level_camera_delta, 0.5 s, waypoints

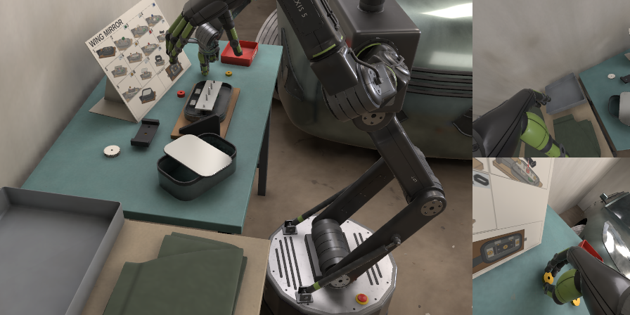R -109 949 1671, 1 100 0, -4 0 100, 16, tips 15 32 124, 25 63 125, 7 63 126, -10 42 56, -22 41 51. L -52 438 843, 0 100 0, 100 0 8, 96, tips 15 12 123, 21 -106 124, 4 -106 125, -13 -107 122, -28 -104 102. Base. Camera 1791, 1 63 77, 100 -1 0

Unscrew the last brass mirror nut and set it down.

R500505499500500500485t504521493i497487496m500492497r500500500l500500500 L500500500 B500500500
